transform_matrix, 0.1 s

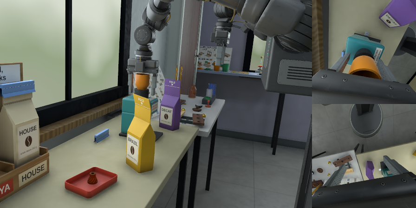R 299 -104 306, 0 0 -100, 0 100 0, 110. L 566 57 179, 0 0 -100, -100 -2 0, 80. Base. Camera 190 1073 364, 29 -93 -21, -95 -31 7
right matrix: -1.000 0.002 -0.001 0.299 0.002 1.000 0.002 -0.104 0.001 0.002 -1.000 0.306; gripper: 0.110
left matrix: 0.025 -1.000 -0.002 0.566 -1.000 -0.025 0.001 0.057 -0.001 0.002 -1.000 0.179; gripper: 0.080
base: 0.000 0.000 0.000

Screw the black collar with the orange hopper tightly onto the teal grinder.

right matrix: -1.000 0.002 0.001 0.299 0.002 1.000 0.002 -0.104 -0.001 0.002 -1.000 0.306
left matrix: 0.022 -1.000 -0.002 0.566 -1.000 -0.022 0.001 0.057 -0.001 0.002 -1.000 0.185
